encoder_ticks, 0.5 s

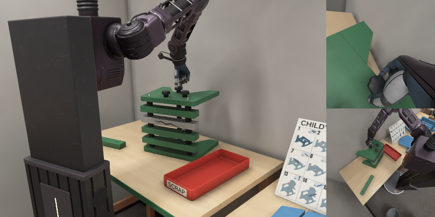R joints 121 17 -145 99 94 -35 68, 522 -73 1047, -26 -3 -96, 96 12 -27, 27, tips 13 12 105, 13 67 105, 5 36 62, -8 34 55, -18 33 50. Torso joints 767. Base. Camera -635 -665 1290, 83 49 -26, 50 -87 -4
3425,2246,398,3178,3117,1653,2823,27,13,12,105,13,67,105,5,36,62,-8,34,55,-18,33,50,767,0,0,2048

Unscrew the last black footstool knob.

3354,2197,513,3095,3167,1280,3542,28,13,12,105,13,67,105,5,36,62,-8,34,55,-17,33,49,766,0,0,2048
